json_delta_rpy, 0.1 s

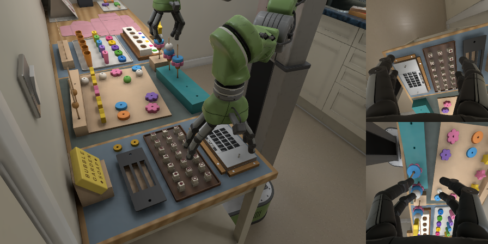R 318 -99 219, 4 2 -100, 99 13 4, 51, tips 18 -34 146, 18 34 147, -18 34 147, -18 -34 146. L 346 424 148, 0 0 -100, 98 -18 0, 126, tips 18 74 147, 18 -74 147, -18 -74 147, -18 74 147. Base. Camera 581 799 576, -27 -72 -64, -94 34 2

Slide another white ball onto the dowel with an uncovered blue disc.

{"right": {"position": {"x": 15.8, "y": -9.5, "z": -10.8}, "rotation": {"roll": -0.2, "pitch": 0.4, "yaw": -0.7}}, "left": {"position": {"x": 0.4, "y": 0.2, "z": -0.2}}}
